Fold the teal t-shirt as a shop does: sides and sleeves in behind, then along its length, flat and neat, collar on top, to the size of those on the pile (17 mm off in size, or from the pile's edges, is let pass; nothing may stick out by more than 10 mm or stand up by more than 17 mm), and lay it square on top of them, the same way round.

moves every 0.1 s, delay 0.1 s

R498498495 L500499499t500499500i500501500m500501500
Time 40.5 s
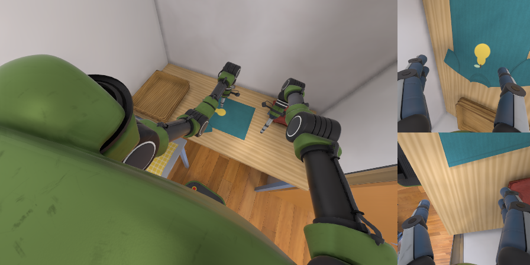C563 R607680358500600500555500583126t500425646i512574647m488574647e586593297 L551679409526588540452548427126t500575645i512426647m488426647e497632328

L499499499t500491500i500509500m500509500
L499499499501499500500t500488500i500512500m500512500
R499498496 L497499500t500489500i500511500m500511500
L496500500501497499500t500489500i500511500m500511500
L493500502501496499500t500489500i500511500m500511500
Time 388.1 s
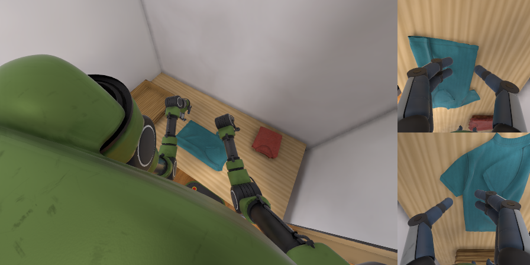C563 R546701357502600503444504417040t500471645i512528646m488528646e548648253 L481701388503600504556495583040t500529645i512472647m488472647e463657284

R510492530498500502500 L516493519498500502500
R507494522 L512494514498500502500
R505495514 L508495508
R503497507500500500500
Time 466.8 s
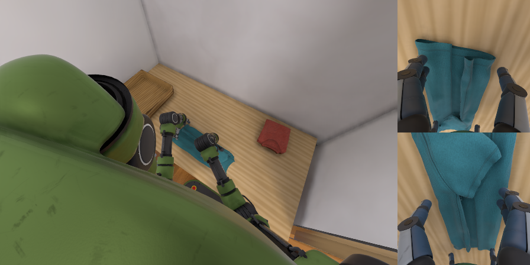C563 R520703326500600501437501422126t500428645i512571646m488571646e545655234 L474705360501600501559499581126t500574645i512427646m488427647e462656259

R511496488500499500500 L504497492500499500500
R517494482500497500500 L506496488
R521493477500497500500 L508495486
R523495475499497500500 L509495486499499501500
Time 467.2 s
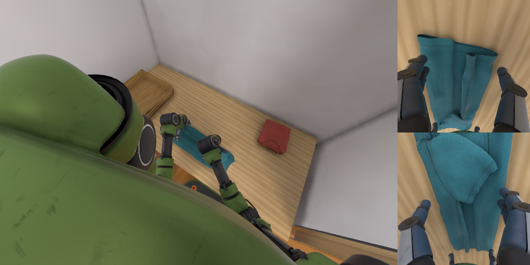C563 R524702321500600501439501421126t500427645i512571646m488571646e547656230 L476704357501600501559499581126t500574645i512427646m488427647e462655257

R524498475499498500500 L509496486
R525501477 L508498488
R526504478 L507499489
R525506478 L507500489
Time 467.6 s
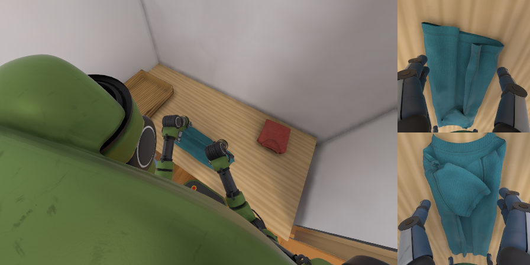C563 R532701314500600500441500419126t500427645i512571646m488571646e552657221 L479703353500600500558500582126t500574645i512427646m488427647e460655254

R521505482 L506500491
R514504487 L504501493
R508505493 L502503496
R503508497 L500507498
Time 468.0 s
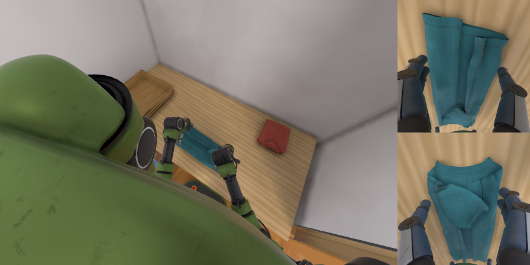C563 R539703308500600500441500419126t500427645i512571646m488571646e555657213 L480703351500600500558500582126t500574645i512427646m488427647e459654252

R501512498 L500512499
R500515499 L500515500
R500516499 L500515499
R499514499 L500513499
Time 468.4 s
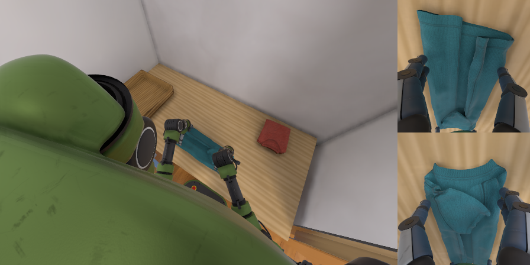C563 R539708308500600500441500419126t500427645i512571646m488571646e555657212 L481708351500600500558501581126t500574645i512427646m488427647e459654251

R500511499 L500510499
R500507499 L500507499
L500504499
hold
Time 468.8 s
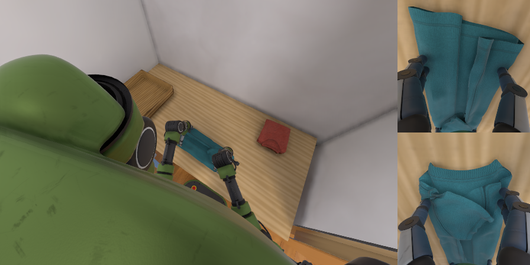C563 R539711308500600500441500419126t500427645i512572646m488572646e555657212 L481711351500600500558500582126t500574645i512427646m488427647e459654251

R500496499 L500496499
R500491499 L499490499
R497484502 L497484502
R493480505 L493480505
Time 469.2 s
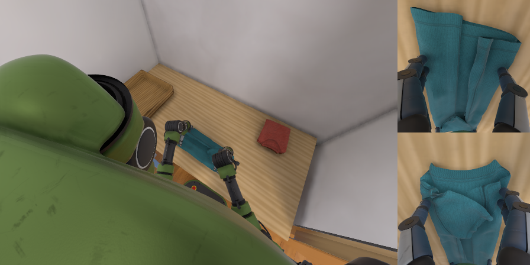C563 R539710307500600499441500419126t500427645i512572646m488571646e555657212 L480709351500600500558500581126t500574645i512427646m488427647e459654251

R484482511 L484482512
R476489516 L475488518
R475497517 L475496519
R480503514 L480503515
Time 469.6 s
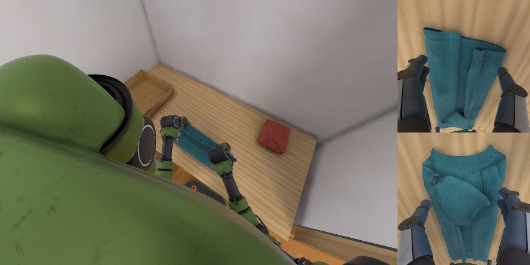C563 R533704313500600500441500419126t500427645i512572646m488571646e553657219 L474704356500600500558500582126t500574645i512427646m488427647e462655256

R489509508 L489509508
R495513503 L495513503
R499514499 L499514500
R500513498 L500513498
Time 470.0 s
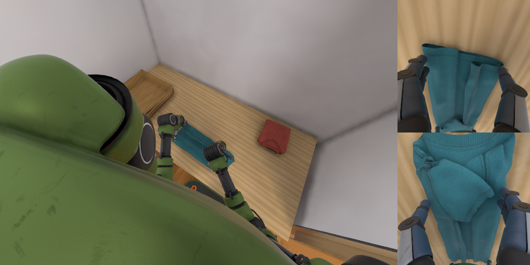C563 R530708315501600499441500419126t500427645i512572646m488571646e552657221 L471708358500600500558500581126t500574645i512427646m488427647e463655258

R500510498 L500510499
R500508499 L500507499
hold
L500501499
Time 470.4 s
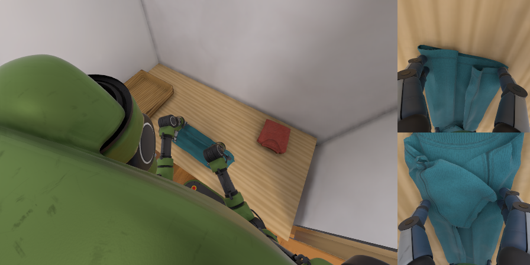C563 R530711315500600500441500419126t500427645i512572646m488572646e552657221 L471711358500600500558500582126t500574645i512427646m488427647e463655258

R500496499
R500491499t500501501
R497484501 L500498499
R493480504 L500497499
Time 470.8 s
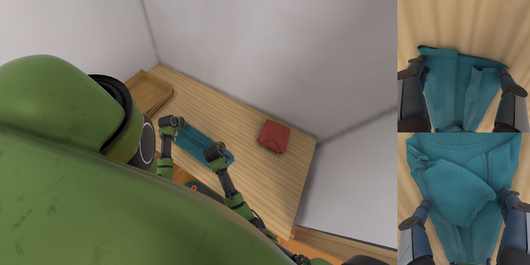C563 R530709315500600500441500419126t500427645i512572646m488572646e552657221 L471711358500600500558500581126t500574645i512427646m488427647e463655258

R484482510 L500494499
R476488516 L500492499t500500501
R475497516 L500489499
R480503513 L499488500
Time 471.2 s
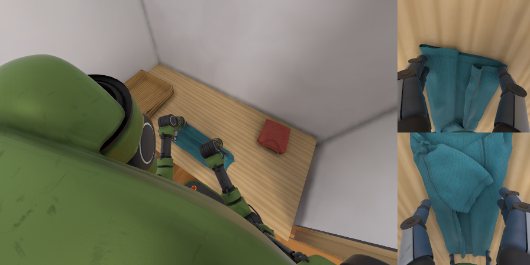C563 R523704320500600500441500419126t500428646i512572646m488572646e548656228 L471709358500600500558500582126t500575646i512427646m488427647e463655258

R489509507 L499487500
R495513502 L499486500t500500499
R499514499 L499487500
R500513498 L497488501
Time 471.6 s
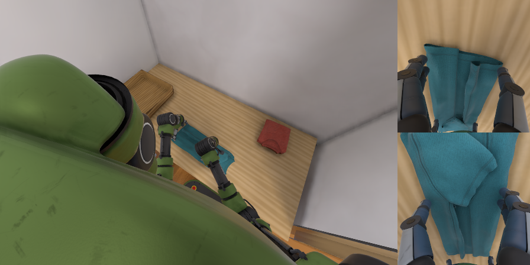C563 R520708321500600499441500419126t500428646i512572646m488572646e547656230 L471705358500600500558500581126t500574646i512427646m488427647e463655258

R500510499 L496488502
R500507499 L494489503
L493490504500499500500
L493490504
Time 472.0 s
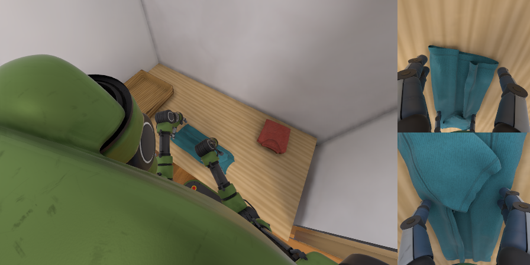C563 R520711322500600500441500419126t500428646i512572646m488572646e547656230 L469701360500600500558500582126t500574645i512427646m488427647e463656259

R500496499t500499499 L493490505
R500491499 L492490505
R497484501 L492491505
R493480504 L492491505
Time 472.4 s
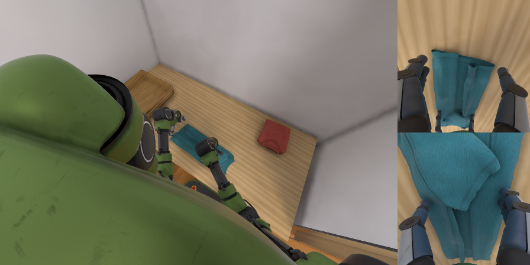C563 R520709322500600500441500419126t500427645i512572646m488572646e547656230 L466698362500600500557500582126t500574645i512427646m488427647e463656262

R484482510 L492491505
R476489515 L491491506
R475497516 L491491506500499500500
R480503512 L492491506
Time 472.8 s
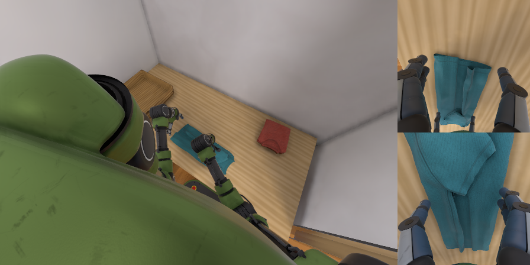C563 R514704326500600500441500419126t500427645i512572646m488572646e544654234 L463695364500600500557500582126t500574645i512427646m488427647e464657265

R489508506 L492491505
R495512501 L492490504
R499514499 L493491504
R500513499 L494492504
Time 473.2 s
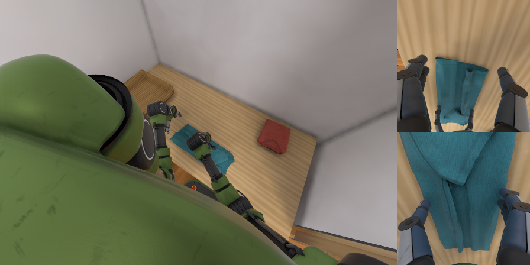C563 R510708328500600499441500419126t500427645i512572646m488572646e541653238 L461692366500600500556500583126t500574645i512427646m488427647e464657268

R500511499 L495494503
R500507499 L496496502
L498497501
L499498500
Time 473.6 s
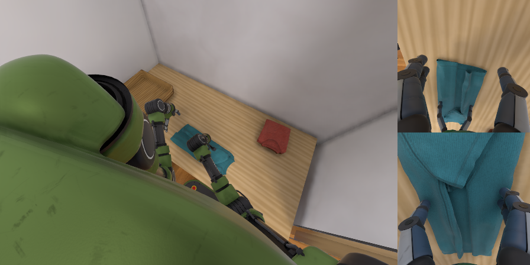C563 R510711328500600500441500419126t500427645i512572646m488572646e541653238 L459691368500600500556500583126t500574645i512427646m488427647e463657271

L500498499
R501501499t500501501
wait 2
Ri500500501
R500500499
R500496498i500499501m500500501
R500491498
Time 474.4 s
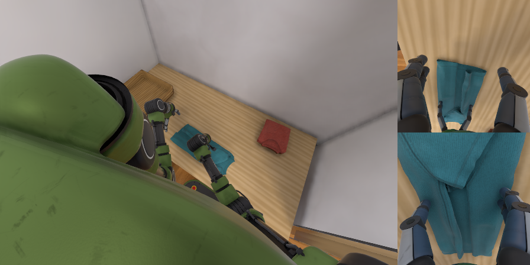C563 R510711328500600500441500419126t500427646i512572647m488572646e541653239 L459690368500600500557500583126t500574645i512427646m488427647e463657271

R498485501501500501500 L500499499
R494480504m500499500
R485482511
R477488517
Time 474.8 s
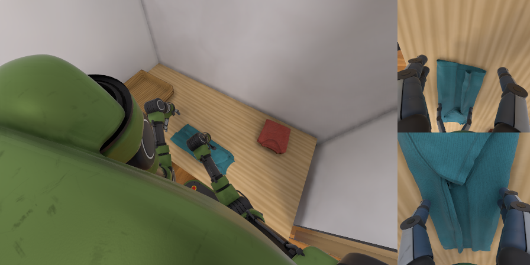C563 R509706329500600500441500419126t500428646i512571647m488571647e540652240 L458690368500600500557500582126t500574645i512427646m488427647e463657271

R476496519
R481502515
R490508508
R496513502
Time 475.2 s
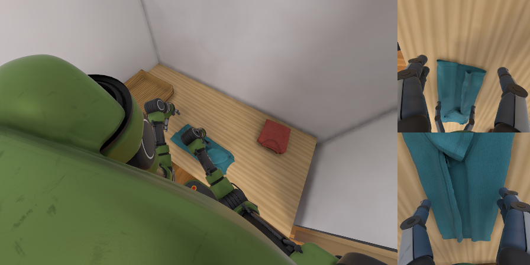C563 R502705335500600500441500419126t500428646i512571647m488571647e535649247 L459691368500600500557500583126t500574645i512427646m488427647e463657271

R500515499
R500514498
R500510499
R500507499
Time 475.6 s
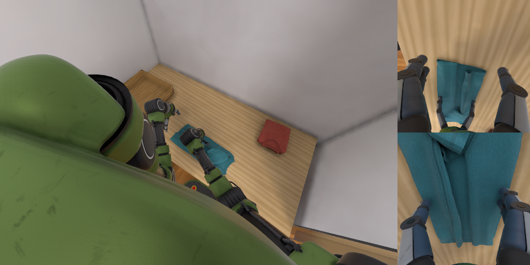C563 R501710336500600500441500419126t500428646i512571647m488571647e535649247 L458690368500600500557500583126t500574645i512427646m488427647e463657271

hold
Ri500500499
R500497498
R500491499
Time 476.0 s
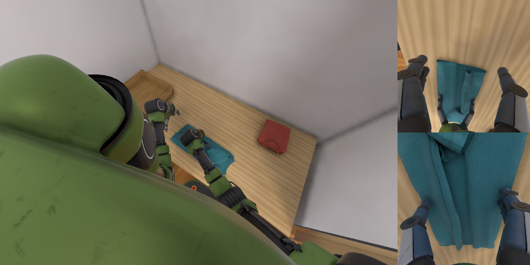C563 R501711336500600500441500419126t500427646i512572647m488572647e535649247 L458690368500600500557500583126t500574645i512427646m488427647e463657271

R497484501
R493480504
R484482510
R476488515
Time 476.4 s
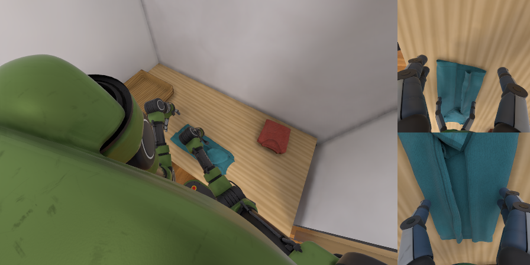C563 R499706337499600500441500419126t500428646i512571646m488571647e534649248 L458690368500600500557500582126t500574645i512427646m488427647e463657271

R475496516
R481502512
R489508507
R496512502
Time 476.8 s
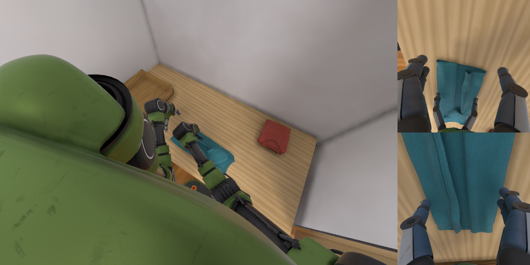C563 R492705342500600500441500419126t500428646i512571646m488571647e529644254 L459690368500600500557500583126t500574645i512427646m488427647e463657271

R499514499
R500513499
R500510499
R500507499
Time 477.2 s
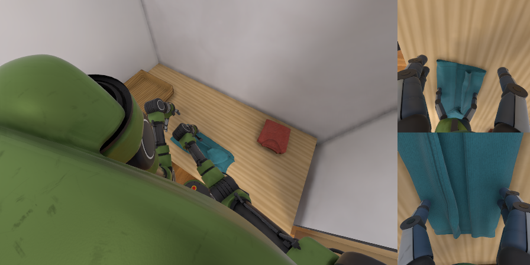C563 R491711343500600500441500419126t500428646i512571646m488571647e527643256 L459690368500600500557500582126t500574645i512427646m488427647e463657271

hold
hold
R501500498
R501498498i500500501
R502494498
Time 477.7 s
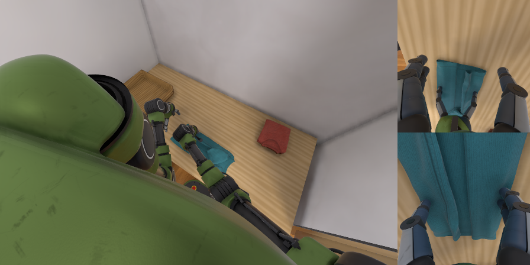C563 R491711343499600501441500419126t500427646i512571646m488571647e527643256 L459690368500600500557500583126t500574645i512427646m488427647e463657271

R503489497
R506482495
R509476492500499500500
R514475488
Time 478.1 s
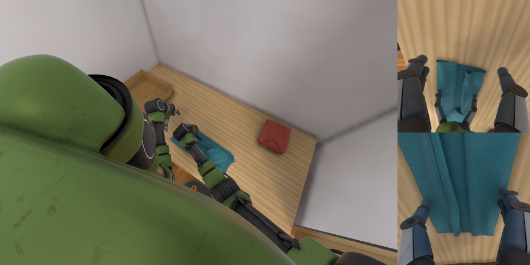C563 R492707342499600501441500419126t500427646i512572647m488571647e528644255 L459690368500600500557500583126t500574645i512427646m488427647e463657271

R519475485
R524478482500499499500
R527479480
R529481479500499500500
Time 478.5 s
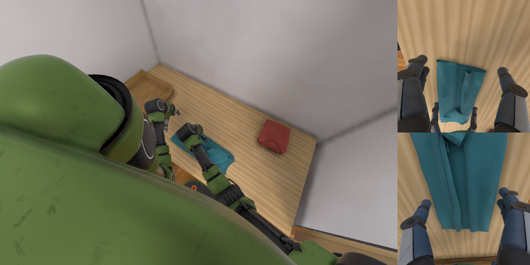C563 R499699337500600501442500419126t500427646i512572647m488571647e533648249 L459690368500600500557500582126t500574645i512427646m488427647e463657271

R529482478500499500500
R530483477
R530484477499499500500
R531486477499499500500
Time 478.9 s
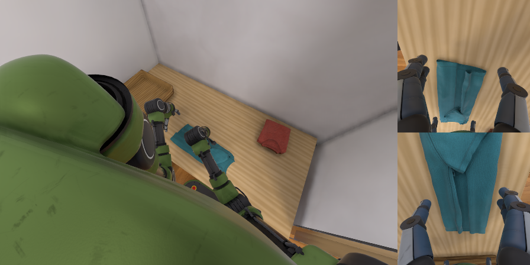C563 R510692328499600501443500418126t500427646i512572647m488571647e541653239 L458690368500600500557500582126t500574645i512427646m488427647e463657271

R532489477
R533492476500499499500
R533495476
R533498476
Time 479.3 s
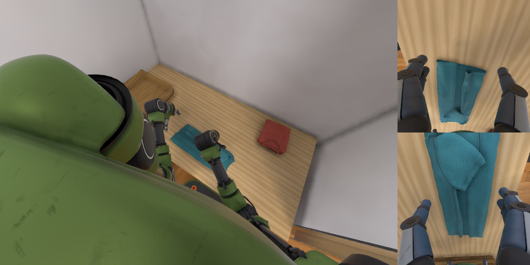C563 R520689321500600500444500417126t500427646i512572647m488571647e546655232 L458690368500600500557500582126t500574645i512427646m488427647e463657271

R533500477
R533501477
R532501478
R527501481
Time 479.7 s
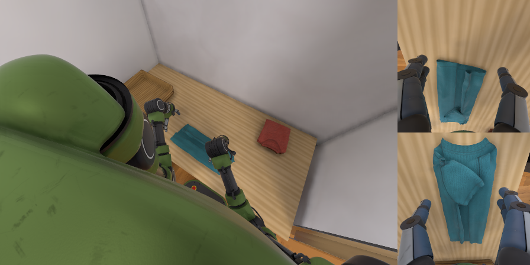C563 R533689313500600500444500417126t500427646i512572647m488571647e552657220 L458690368500600500557500582126t500574645i512427646m488427647e463657272

R521501485
R514500489
R509500493
hold
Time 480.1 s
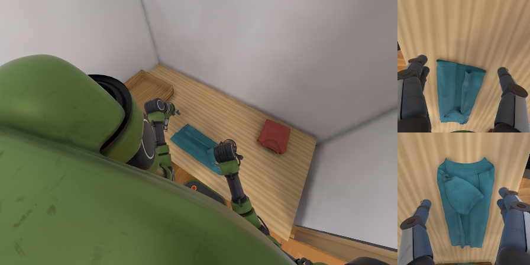C563 R539689309500600501444500417126t500427646i512572647m488571647e554657215 L458690368500600500557500583126t500574645i512427646m488427647e463657272

hold
hold
R500501498 L501500498
L502501497
R499504498 L505503495
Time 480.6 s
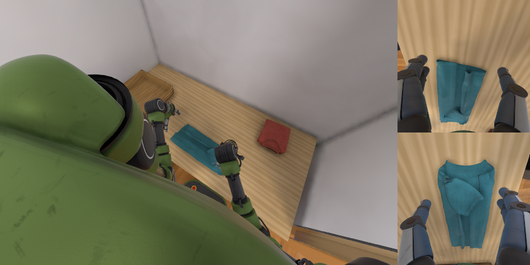C563 R539690309500600500444500417126t500427646i512572647m488571647e554657215 L459691368500600500557500583126t500574645i512427646m488427647e463657271

R499506499 L508505493
R499510499500501500500 L511508490
R499511499 L514510488
R498513498 L515511487
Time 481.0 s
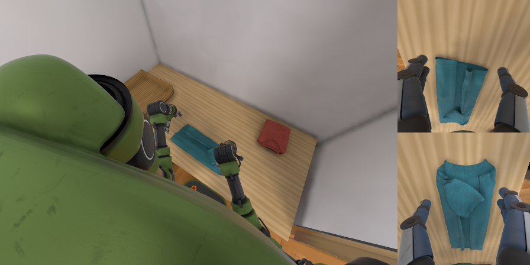C563 R539692309500600500444500417126t500427646i512572647m488571647e554657214 L461693366500600500557500582126t500574645i512427646m488427647e463657269

R498513498500501500500 L516512487
R498513498 L516512487
R499513499500502500500 L516512486501501499500
R499513499 L515512487
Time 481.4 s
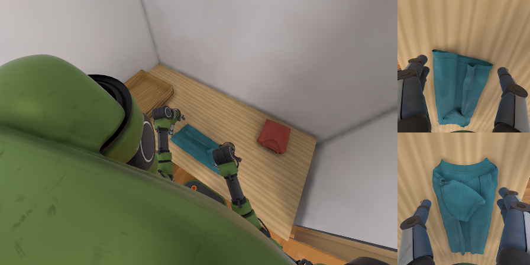C563 R538697308500600500443500418126t500427646i512572647m488571647e555657214 L467697362500600500557500582126t500574645i512427646m488427647e463656263

R499513499 L515512487
R498514498 L514513488
R498515498500501500500 L512514489
R499518498 L509517492
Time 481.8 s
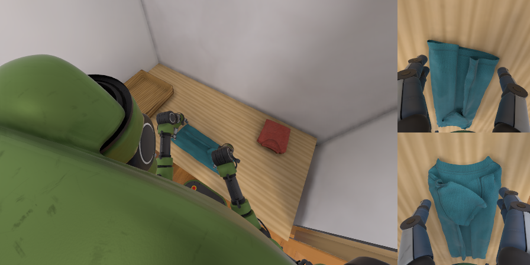C563 R538702308500600500442500419126t500427646i512572647m488571647e555657213 L472702358500600500557500582126t500574645i512427646m488427647e463655258

R499519499 L506518495
R500519499 L504518497
R500516499 L502516498
R500512499 L501511498
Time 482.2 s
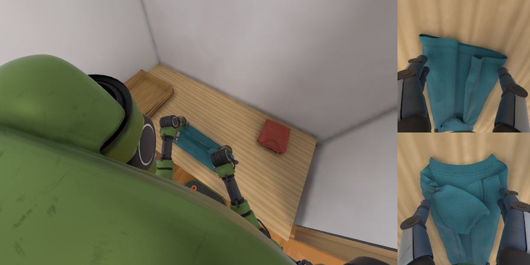C563 R537708308500600500441500419126t500427646i512572647m488571647e555657213 L474708356500600500557500582126t500574645i512427646m488427647e462655255

R500507499 L500507498
hold
L500501499
hold
